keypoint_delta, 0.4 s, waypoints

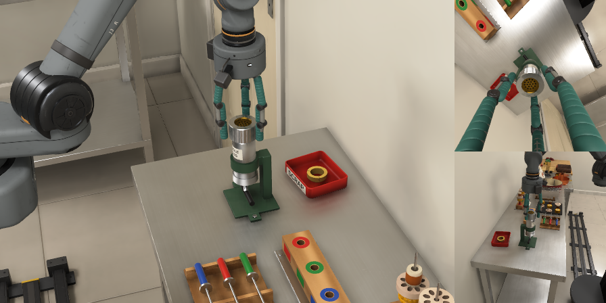R -9 838 1299, 0 100 0, -94 0 -35, 68. Camera 1031, -3 57 82, 100 5 0

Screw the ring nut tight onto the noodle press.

R500500501483499485517499513
